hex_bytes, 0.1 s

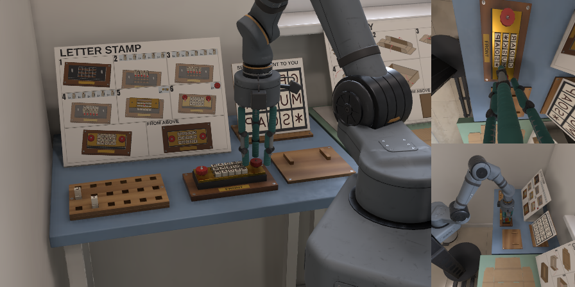R 82 595 1193, 0 100 0, -86 0 51, 40. Base. Camera 658, -1 43 91, 100 2 0

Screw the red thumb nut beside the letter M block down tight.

800800800802800681AFD800800800
